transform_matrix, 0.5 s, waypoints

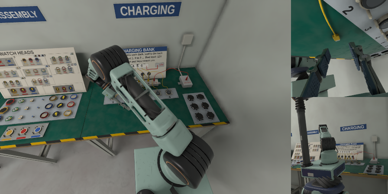R 399 188 50, -38 -67 -64, 87 -50 0, 48. Base. Camera -6 127 651, 60 -7 -79, -11 -99 0
matrix: 0.321 0.869 -0.378 0.399 0.558 -0.496 -0.666 0.188 -0.766 0.003 -0.643 0.050; gripper: 0.048
base: 0.000 0.000 0.000

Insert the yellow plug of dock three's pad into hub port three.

matrix: 0.311 0.876 -0.368 0.401 0.565 -0.482 -0.670 0.193 -0.764 0.001 -0.645 0.021; gripper: 0.025
